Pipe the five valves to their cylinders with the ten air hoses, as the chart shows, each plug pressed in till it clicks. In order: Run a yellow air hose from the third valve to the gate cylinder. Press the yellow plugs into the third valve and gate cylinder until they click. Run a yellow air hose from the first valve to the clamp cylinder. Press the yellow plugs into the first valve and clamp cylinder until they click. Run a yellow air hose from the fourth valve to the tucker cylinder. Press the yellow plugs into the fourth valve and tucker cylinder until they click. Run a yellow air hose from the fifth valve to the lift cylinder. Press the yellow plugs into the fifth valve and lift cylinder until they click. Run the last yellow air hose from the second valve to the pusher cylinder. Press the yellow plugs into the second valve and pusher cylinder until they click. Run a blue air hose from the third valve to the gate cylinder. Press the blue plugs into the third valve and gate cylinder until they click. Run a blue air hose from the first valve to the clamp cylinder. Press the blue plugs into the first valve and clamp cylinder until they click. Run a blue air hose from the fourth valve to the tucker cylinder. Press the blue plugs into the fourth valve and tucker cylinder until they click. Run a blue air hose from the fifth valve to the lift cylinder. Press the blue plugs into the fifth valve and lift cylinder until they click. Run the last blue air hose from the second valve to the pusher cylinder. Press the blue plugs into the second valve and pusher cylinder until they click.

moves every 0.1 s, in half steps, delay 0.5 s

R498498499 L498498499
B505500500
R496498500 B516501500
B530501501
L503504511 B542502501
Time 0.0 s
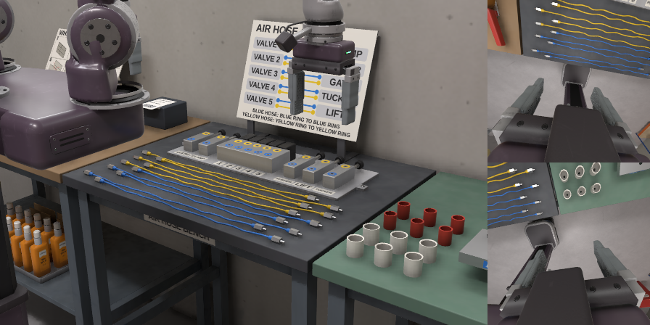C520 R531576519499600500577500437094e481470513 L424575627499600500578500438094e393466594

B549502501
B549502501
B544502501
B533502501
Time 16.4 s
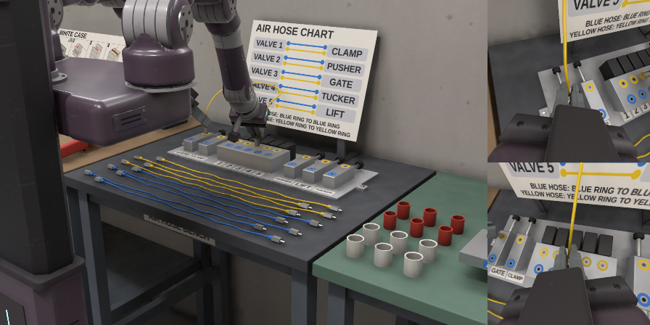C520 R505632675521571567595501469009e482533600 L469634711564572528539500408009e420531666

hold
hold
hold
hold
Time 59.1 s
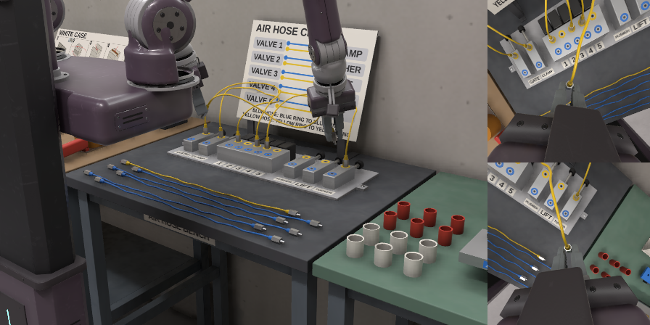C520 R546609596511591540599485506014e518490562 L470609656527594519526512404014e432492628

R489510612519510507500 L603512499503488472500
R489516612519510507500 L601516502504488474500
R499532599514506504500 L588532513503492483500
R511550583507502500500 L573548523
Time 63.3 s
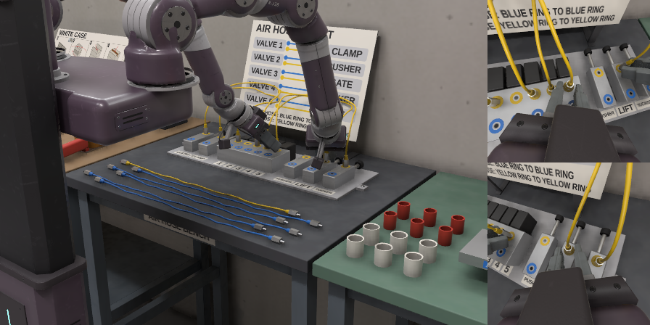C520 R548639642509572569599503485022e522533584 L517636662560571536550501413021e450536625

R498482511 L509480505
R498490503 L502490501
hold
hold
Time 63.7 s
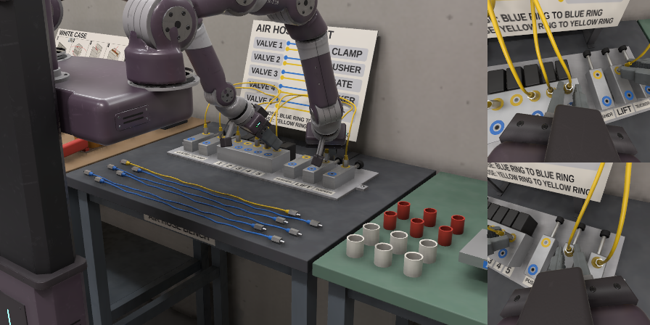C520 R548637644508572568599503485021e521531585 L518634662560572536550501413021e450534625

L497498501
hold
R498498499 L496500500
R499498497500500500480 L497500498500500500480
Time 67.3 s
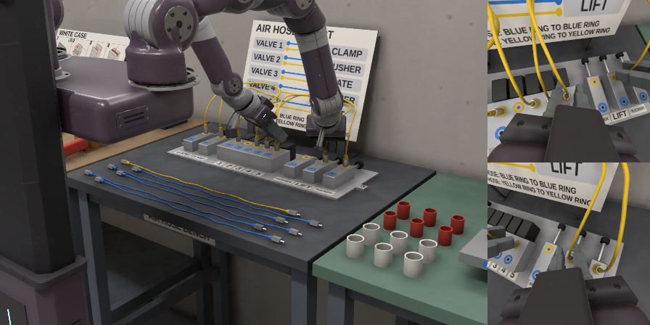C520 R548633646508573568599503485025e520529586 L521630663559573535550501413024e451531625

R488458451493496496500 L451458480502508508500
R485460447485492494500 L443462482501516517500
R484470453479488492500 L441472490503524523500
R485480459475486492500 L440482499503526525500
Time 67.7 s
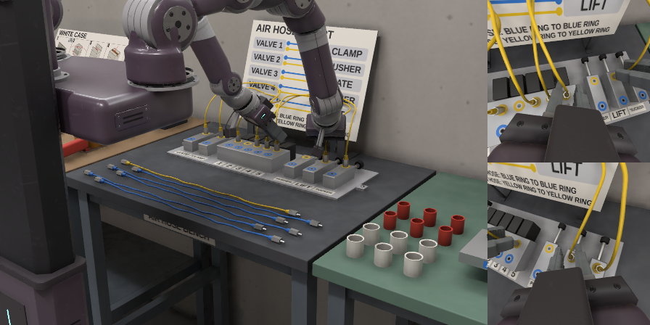C520 R548633645508573568599503485025e520528586 L520630663559573535550501413024e451531625

R485488463473486491500 L439490505504526528500
R481492465473486491500 L437494509504526528500
R481494465471486490500 L434496509506526529500
R481496465471486490500 L433498511506524529500
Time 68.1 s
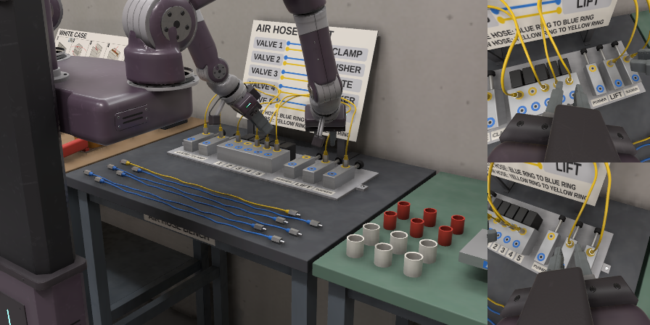C520 R546624634508578562599497490025e519515580 L508621659555578530539508408024e445517624

R479496464472486488500 L433498511506524529500
R479498464472484488500 L430498512507524532500
R480498463469484489500 L428498511508522533500
R479496462469486489500 L428500511509522531500
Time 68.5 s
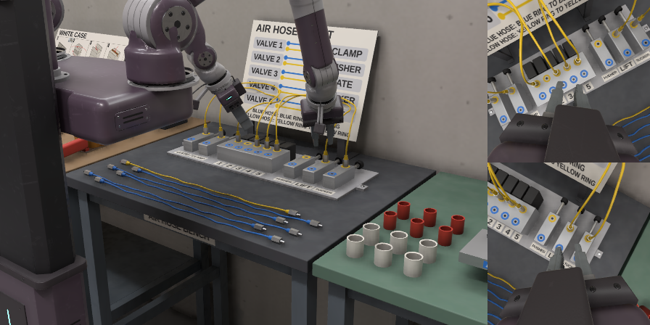C520 R544623627508587548600490501025e517509580 L496620660544587523521515403024e441511627

R479496462470486487500 L428498511509522531500
R479496462469484489500 L427498512509520531500
R478498459469484489500 L426498511509520531500
R476500458467484489500 L426498511510518534500
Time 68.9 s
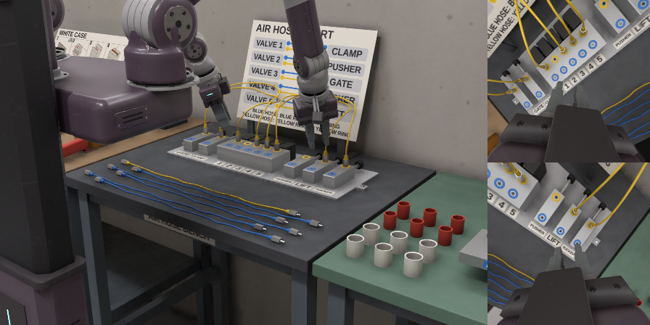C520 R540622620512594531597483515025e514504582 L482620662528594521499522402024e439505631

R476498458467484489500 L423498512510518534500
R476498455468484488500 L423498512510516534500
R476500458467482485500 L421500511512516535500
R478502459466482487500 L421502511512514535500
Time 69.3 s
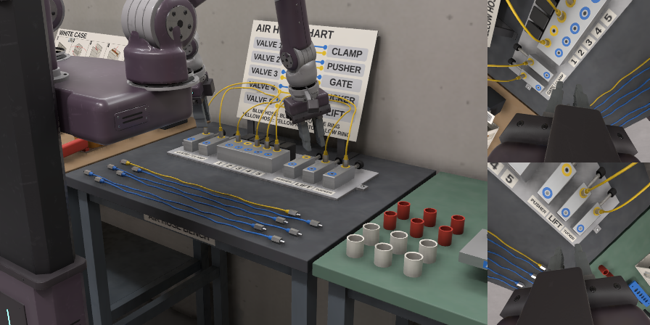C520 R537621612518598512593479530025e511499587 L467620665510597524478526406024e435503630

R478508459468484488500 L423508512510512534500
R479514462468484488500 L426516511509512536500
R480522463468482488500 L428522511509510536500
R480530463468482488500 L429528509509508536500
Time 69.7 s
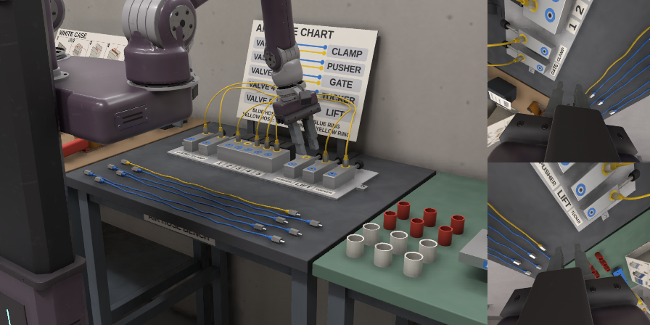C520 R533621603527596492586480546025e506498591 L451619667491595530460524412024e432503629

R481536465469484486500 L432536508507508535500
R483540466469484486500 L434540509507506535500
R482540468469484489500 L437540509507506532500
R482538471474486489500 L442540507506504529500
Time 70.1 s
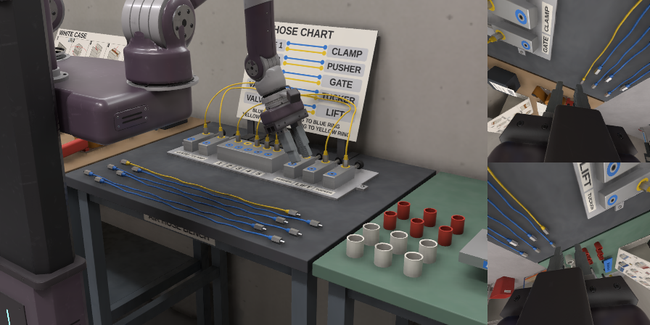C520 R528624594540587471576486563025e499505599 L433623670468587539445516418024e431509630

R486534473482490491500 L450536505504502521500
R488530477490494497500 L459530503503502511500
R492518486 L474516501
L489504498
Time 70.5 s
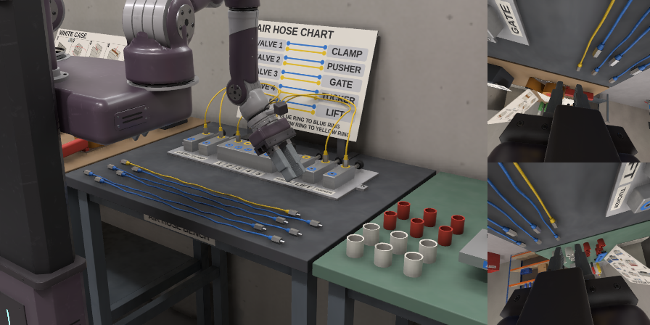C520 R525632587550576459568494573025e494516605 L421630672452576543439506421024e433519632

hold
R499498497
hold
hold
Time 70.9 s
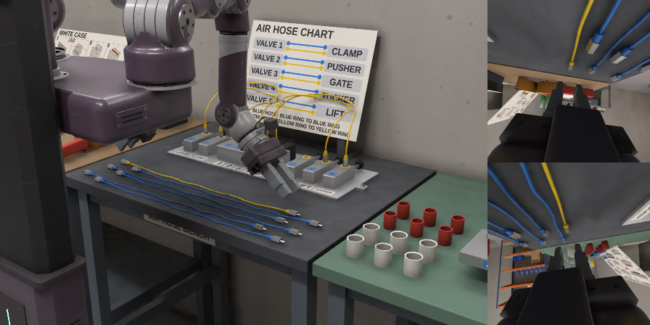C520 R523639582557568454563500578025e490529609 L411637674443568545437500422024e433530635

R501500498 L499500497
R503502499 L501502498
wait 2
R499498497
hold
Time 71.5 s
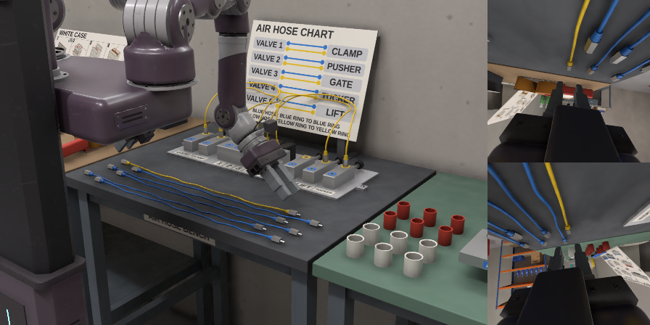C520 R522639582557569454563500578025e490530609 L411638674443568546437500422024e433531635

R499504497500500500496 L500504500500498500496
R503526499 L502528501500496500500
R506544501 L502546504500494500500
R503544502 L502544501
R502532501 L501532498
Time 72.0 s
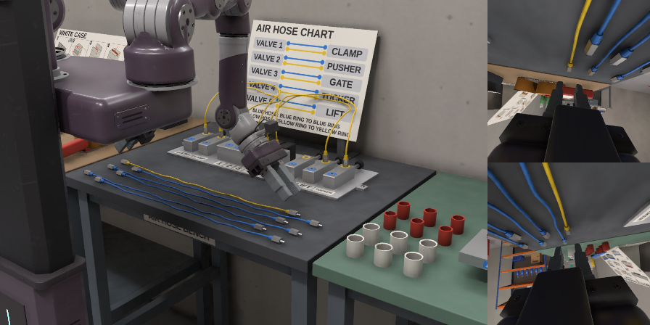C520 R523640582557569454563500578025e490531609 L411638674443568546437500422024e433532635

R498516499 L499516497
R498506496 L498506496
hold
hold
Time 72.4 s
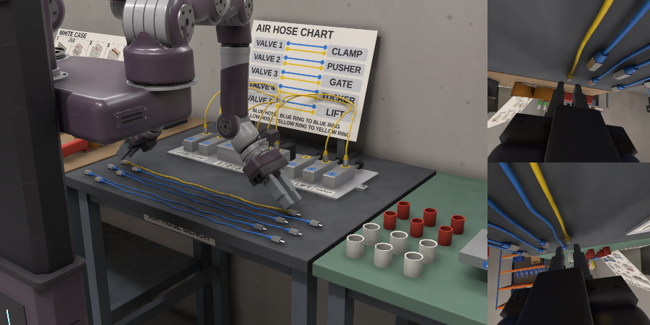C520 R524646582557568454563501578021e491536609 L411645675441568544440500420020e433538637

R499504497502502501480 L500498500500500500480
hold
hold
hold
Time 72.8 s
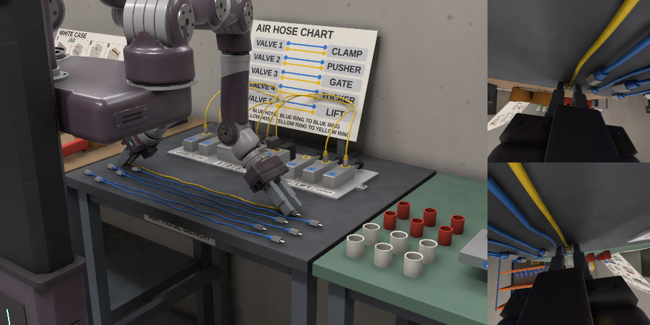C520 R524649583557568454563500578020e491540609 L411649674442568544440500420020e434542637

hold
R498488499 L502484497
R496466502 L503462495501500498500
R495442504507504504500 L509442493500498493500
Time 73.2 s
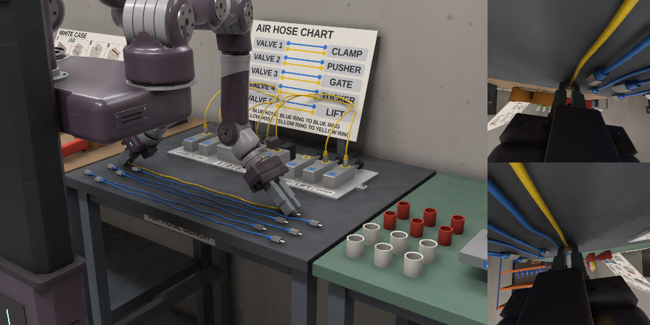C520 R524649582556568453563501577014e491540609 L411649675442568544440500420014e434542637

R497428505514512508500 L513432494499498483500
R501432505519518511500 L517434494496496476500
R505442508521522512500 L523444493496496472500
R508454510523526512500 L525456494494494471500
R510464511525526513500 L526464495492492470500
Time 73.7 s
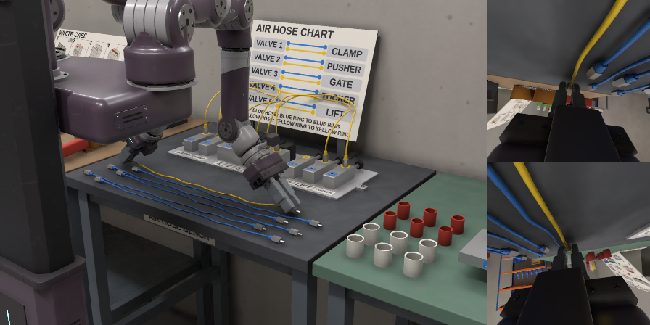C520 R524646583556569454563500578014e490537609 L412645674442569544440501420014e434538636

R510468511525526513500 L528468496493492468500
R507470511526526511500 L527470498493492468500
R506470510527526509500 L525472497492490470500
R507470509527526509500 L525472497492488470500
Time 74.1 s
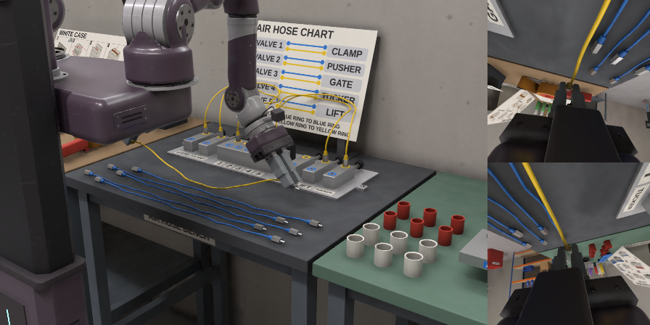C520 R524632585546579458572496569014e495518605 L416632673454578542442509419014e430520635

R507472511527526509500 L528472496492488470500
R507474511528526508500 L531474495491488469500
R506476513528526508500 L531476495491486469500
R505478515529524506500 L531476495491484469500
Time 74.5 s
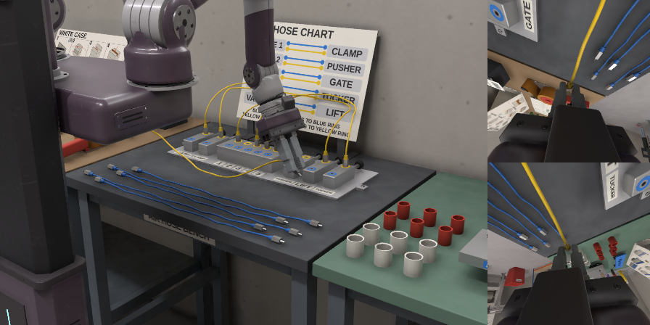C520 R526625588531589467585491553014e501505597 L422625672471589536449518416014e423509633

R505478519528522503500 L534476494490484471500
R504478521528522503500 L538478495491484472500
R503480523528520503500 L541480494491484472500
R503482523528518503500 L542482492491482472500
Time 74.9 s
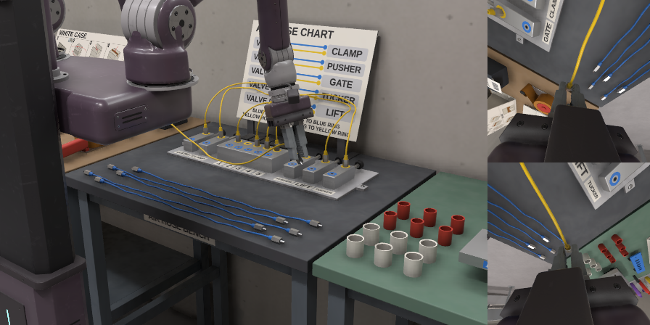C520 R527619591519596481594487532014e506496589 L428619672489595530462524411014e418501633

R500484523528516503500 L542484492493482473500
R499486525528516503500 L543486491493480473500
R499486525529516501500 L546486490492480470500
R500486528529516501500 L546488490492478470500
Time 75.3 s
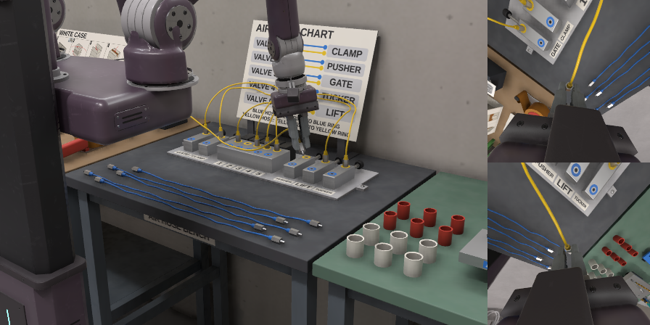C520 R529615595514599499598486512014e507490582 L436615671507597523478524405014e417495635

R500486531531514500500 L546488490492476470500
R500488531531514500500 L546488493492476470500
R500490535531514500500 L551490493494476471500
R499492544531510500500 L556490496496476472500
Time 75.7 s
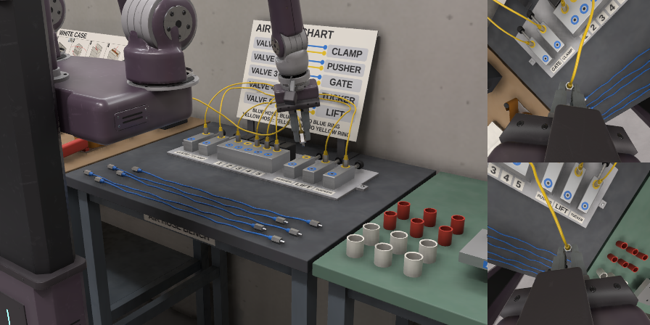C520 R529611601513597518599488496014e505489575 L446611669524595521497522402014e417492636

R501496564528504500500 L568496499496476472500
R503504588527498502500 L587504503497478475500
R503510604525496501500 L597510509498478476500
R506514611525494501500 L601514511498476476500
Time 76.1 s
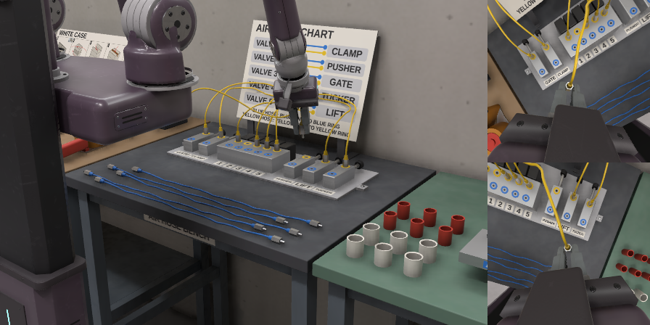C520 R530609608516591538598490482014e500492568 L456609668540589521518515403014e418493635

R509528601521494501500 L590526517500482481500
R516546586512494500500 L576546525499490490500
R519560565505496499500 L557558529
R518566544503498499500 L537562527
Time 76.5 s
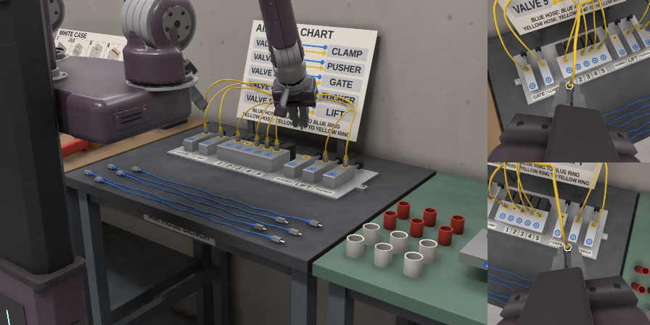C520 R530608622517582555597496476014e500498571 L471608668553580527538507408014e423499632

R512562523 L520556517501500498500
R505556508 L506546506
R500546500 L500534500
R498538499 L498526499
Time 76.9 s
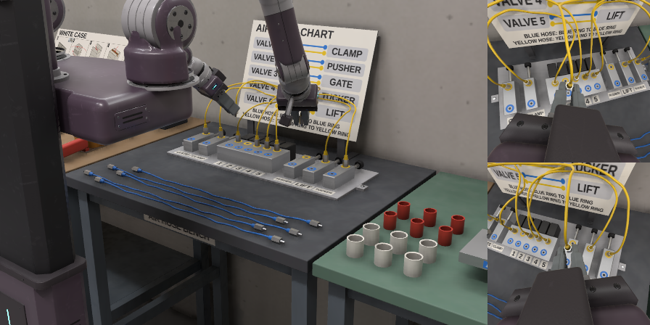C520 R533615645514574566598500480014e503511581 L491615673559574534550500413014e433511632

R498526499 L498518499
hold
hold
hold
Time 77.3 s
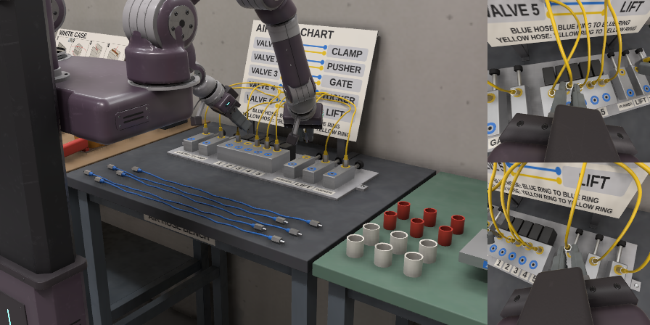C520 R536630652513573567598500480014e506528586 L497629678559573534550500414014e438526636

hold
R497500498 L498500499
R497506498502500501500 L498506499501500498500
R498512496 L497512501502500497500
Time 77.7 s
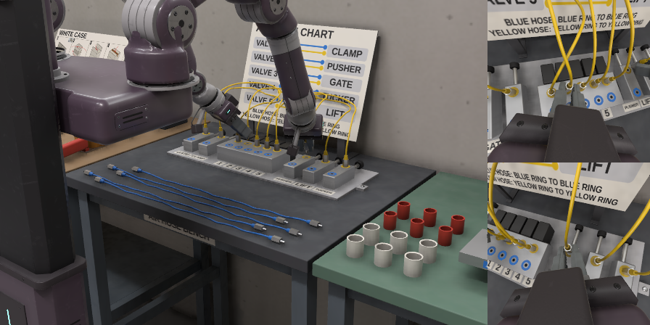C520 R537635652513573567598500480014e507532587 L498632678559573534550500414014e438529636

R499514497502500501500 L497514501
R498512499 L498512499
R497512498 L499512497
R499514497 L498516496
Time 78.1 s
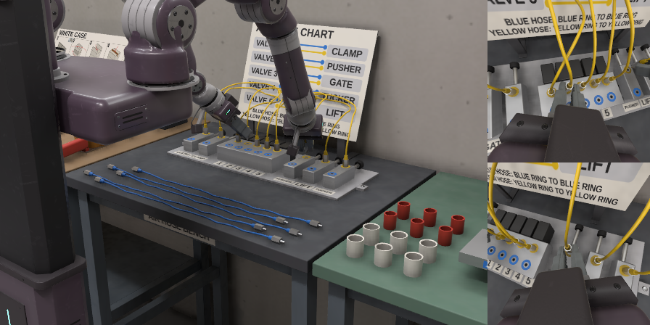C520 R536635652513573567598500480014e507532587 L498632678559573534550500414014e438529636

R499516497 L498516496
R499516497e490522489 L499516497e503510502
R498508499 L498508499e500504500
R498500499 L498502499e498498496
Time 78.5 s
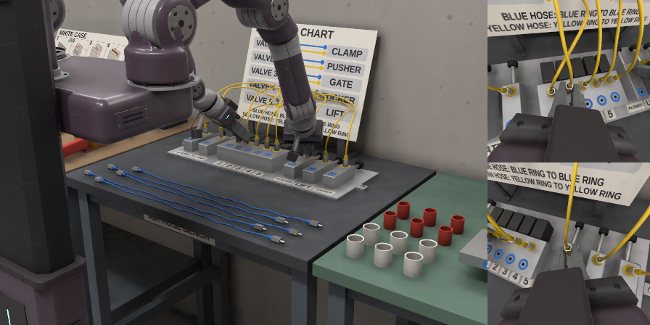C520 R536638652513572568598501480014e507535587 L497635678560572535550500414014e438532637

L498500499
hold
R499498497
hold
